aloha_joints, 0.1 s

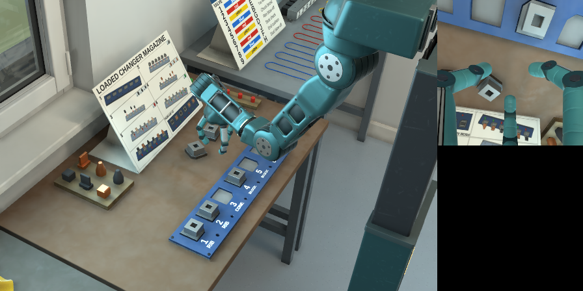R joints 17 20 83 -41 -99 -99, 458 -187 107, 0 0 -100, 28 96 0, 57, tips 0 -37 152, 32 18 152, -32 18 153. Torso joints 737. Base. Camera -181 1100 1264, 34 -69 -63, -88 -48 5
[0.292, 0.356, 1.441, -0.709, -1.736, -1.727, 0.39, 0.000, -0.037, 0.152, 0.032, 0.018, 0.152, -0.032, 0.018, 0.153, 0.737, 0.000, 0.000, 0.000]

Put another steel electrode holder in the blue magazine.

[0.295, 0.493, 1.307, -0.690, -1.641, -1.839, 0.39, 0.000, -0.037, 0.152, 0.032, 0.018, 0.153, -0.031, 0.018, 0.152, 0.737, 0.000, 0.000, 0.000]
